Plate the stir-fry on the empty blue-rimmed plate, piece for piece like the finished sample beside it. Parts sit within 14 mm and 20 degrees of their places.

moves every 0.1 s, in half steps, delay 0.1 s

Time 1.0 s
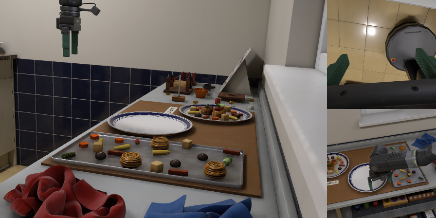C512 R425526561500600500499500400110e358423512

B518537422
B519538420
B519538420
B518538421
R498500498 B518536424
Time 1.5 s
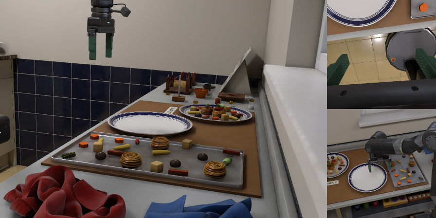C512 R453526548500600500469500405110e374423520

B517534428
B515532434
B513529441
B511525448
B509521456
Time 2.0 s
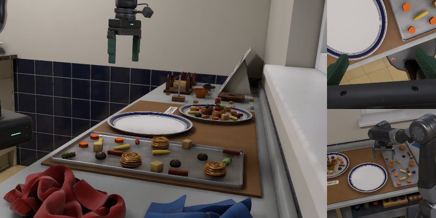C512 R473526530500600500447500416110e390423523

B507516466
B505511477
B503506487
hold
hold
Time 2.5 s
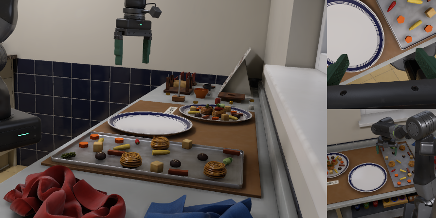C512 R479526522500600500439500421110e398423523

hold
hold
hold
hold
R495520489500494500460
R490546479500488500460
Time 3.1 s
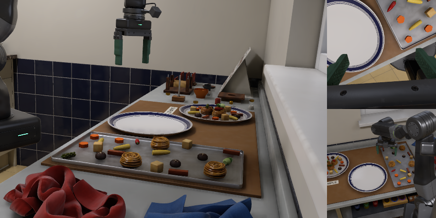C512 R479526522500600500439500421110e398423523

R486574468500482500460
R483594460500478500460
R483608454500474500460
R484612452500472498463
R483608456500472498500
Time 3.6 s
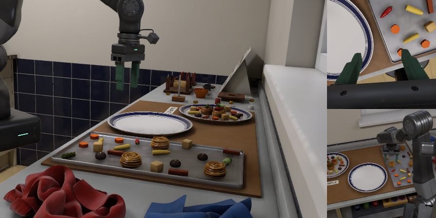C512 R476547514499600500454500411054e408427522

R483600460500476500500
R487580470500482500500
R492556483500486498500
R493526493
R496506498
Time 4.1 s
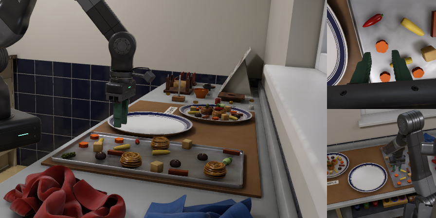C512 R473570505500600501471500404033e424435519

hold
hold
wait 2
R496496500
hold
hold
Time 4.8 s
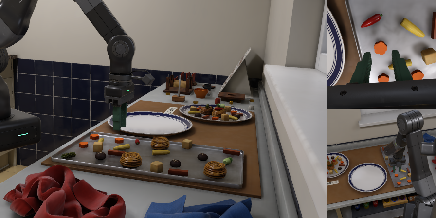C512 R473572504500600500473500404033e425435519

hold
R500514502498498500500
R500530502498496502500
R500540502500496502500
R498538500500498500497
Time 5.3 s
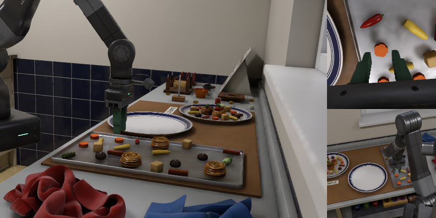C512 R473575505500600499475499403033e427437520

R498530500500498498496
R498520500
R498510500
R496506500500500500497
hold
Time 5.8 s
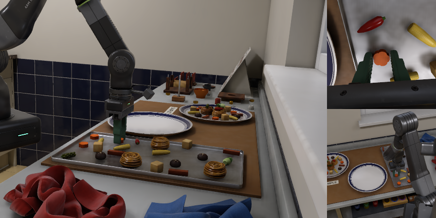C512 R473582505500600500476500403029e433441520

R498498500500500500497
hold
hold
R498478500500502500500
R502456504500504500497
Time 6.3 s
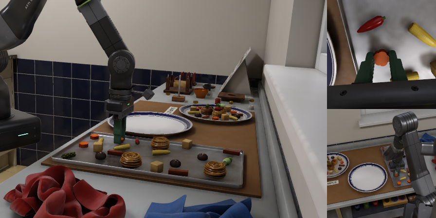C512 R473582505499600500476499403024e433442520

R519444530500510500496
R539446559500514498509
R558466585500518500497
R567490598502520500500
R562520592502518500500
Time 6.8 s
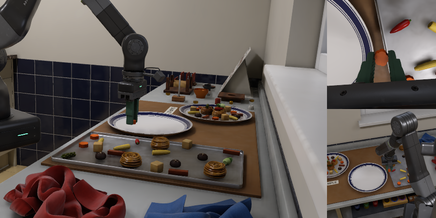C512 R483571519500600499464499407022e427437526

R550538572500516498500
R528542539500512498497
R507524513
R498506500502500498497
hold
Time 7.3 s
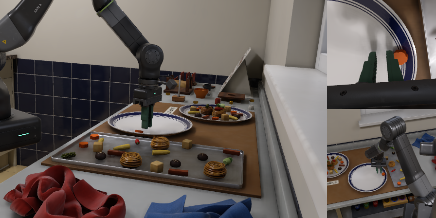C512 R492578532500600500455500411013e436445535

R498500500500500500497
R498500500
R498498500500500500497
R498498500
R498498500500500500508
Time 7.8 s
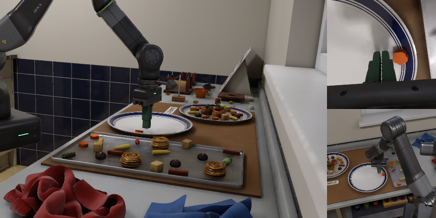C512 R492578532500600500455500411002e436446535

R498494500500496500500
R498484500502488502531
R498480500503468506500
R496484498503444510500
R496486498503426512500
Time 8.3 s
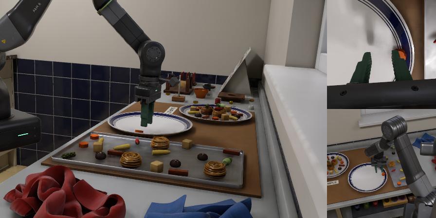C512 R492576532498600501466500406033e435445534

R496486498502420514500
R494486497500420516500
R493490495496418516500
R489492495494418513500
R487494494492418513500
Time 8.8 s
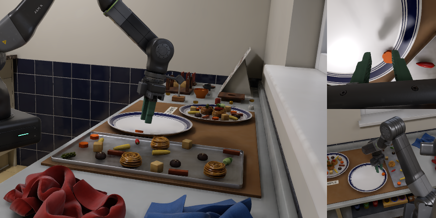C512 R491573531484598493544501410033e437446535

R487496492490420513500
R487498492489420511500
R487498492489424509500
R489498493489430505500
R491498495492452503500
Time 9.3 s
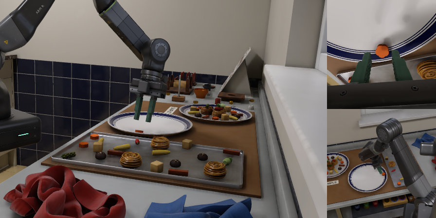C512 R488572530487595472593502463033e436447541

hold
hold
R500500498
R498500498500500500500
hold
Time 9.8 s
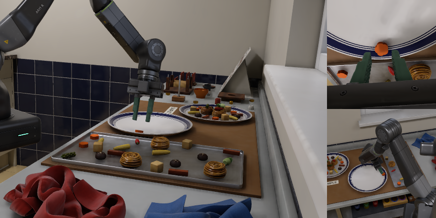C512 R487572529490594468597502477033e434446543

R498502498
R497514494
R495526489
R495532487
R497530490500500498497
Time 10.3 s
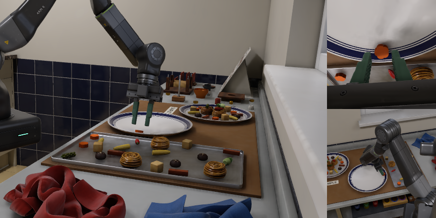C512 R487576528490594468597502477033e436447543

R497522492500500498496
R497514494
R496508496
R496504498500500500497
hold
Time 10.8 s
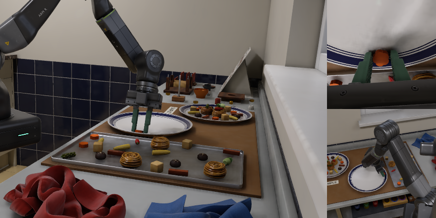C512 R486581526491594468597502477026e439450543

R498500500500500500497
hold
hold
R500482502508498497500
R505468507517498496497
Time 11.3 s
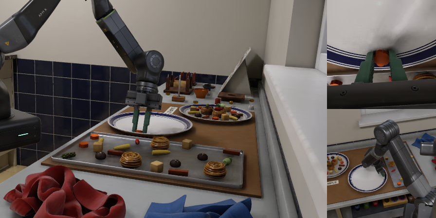C512 R486581526491594468597502478024e439451543

R518474522533496492496
R530494538544494489509
R525512531537494490497
R513524514523498493496
R502522502513500495500
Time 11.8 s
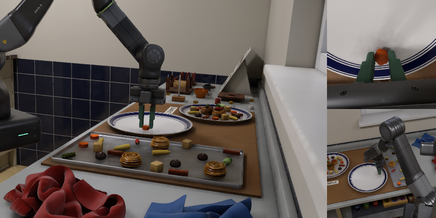C512 R492579532499600497598501482022e436446536

R498514500504500498512
hold
R498506500
hold
hold
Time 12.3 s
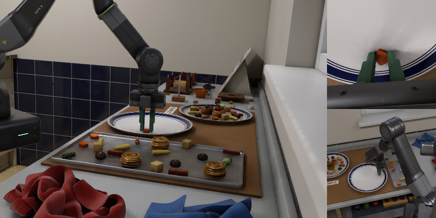C512 R492581533500600500598500482020e438447535

hold
hold
hold
R496478500500504500500
R499456494500510500534
R508442469500524500500
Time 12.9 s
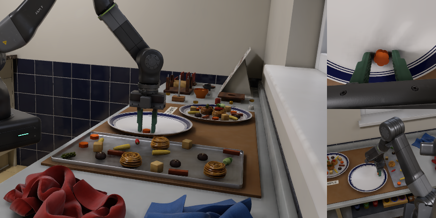C512 R492581533500600500598500481034e438447535

R517440442500538500500
R526458412500546500500
R532480395500550500500
R535494391500550500500
R530500401500546500500
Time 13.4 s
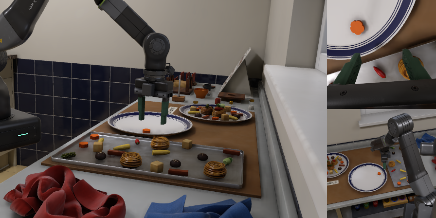C512 R498569515500600500586500449068e435443524

R521508426498536500500
R511514455498524500500
R504512480
hold
R498498500500500500500
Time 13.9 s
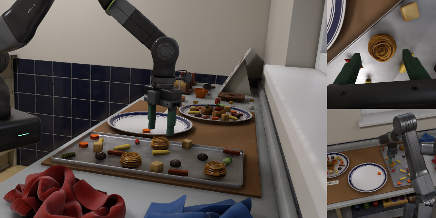C512 R503571498500600500568500427068e440447516

hold
hold
R498514500
R498530500500502498500
R498538500
R498536500500500498496
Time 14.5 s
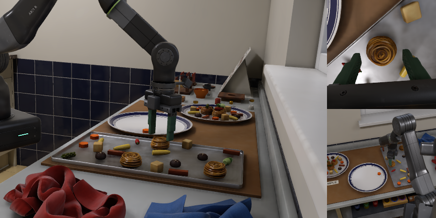C512 R503575498500600500567500426068e442449516

R498530500
R498520500
R498510500
R496504500500500500496
hold
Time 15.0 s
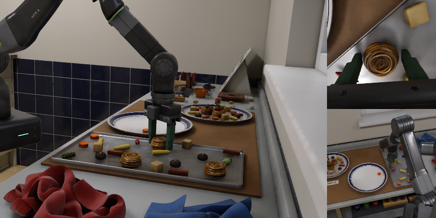C512 R504582498501600500567500426060e446453515

R498498500500500500496
hold
R498498500500500500496
hold
hold
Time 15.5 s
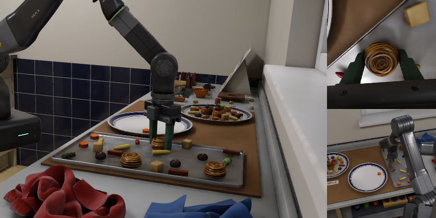C512 R504583498500600500567500426054e446453515

R498498500500500500496
hold
R498498500500500500506
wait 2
R496476500
R495456507
R491444541
R487448579
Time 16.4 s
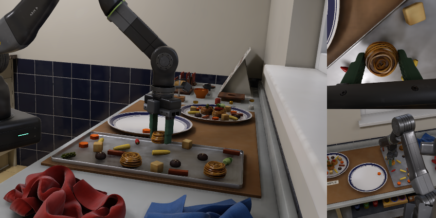C512 R503577500500600500567500426052e444450516

R483464609
R481484625500500500500
R481498631
R481504629
R483518613
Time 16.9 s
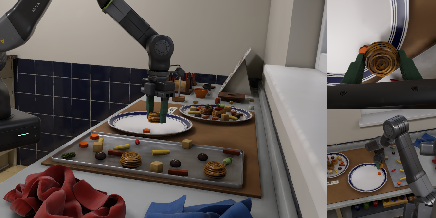C512 R499571531500600499567499426052e436445531

R485534593
R492544553
R496540520
R498530502
R498518498500500500513
